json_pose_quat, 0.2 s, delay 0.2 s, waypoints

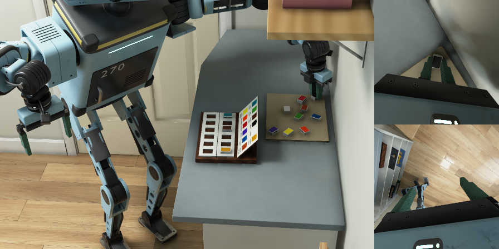R 420 -426 278, 0 0 -100, 0 -100 0, 110. L 492 559 28, 0 12 -99, 100 -2 0, 21. Base. Camera 1687 -822 1286, -66 44 -61, 59 81 -5
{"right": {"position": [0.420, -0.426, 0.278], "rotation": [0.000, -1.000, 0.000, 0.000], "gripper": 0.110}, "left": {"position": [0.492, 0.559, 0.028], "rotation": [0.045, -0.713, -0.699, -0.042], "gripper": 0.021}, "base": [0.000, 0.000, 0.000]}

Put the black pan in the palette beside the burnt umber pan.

{"left": {"position": [0.493, 0.557, 0.048], "rotation": [0.044, -0.713, -0.699, -0.043], "gripper": 0.016}, "base": [0.000, 0.000, -0.001]}
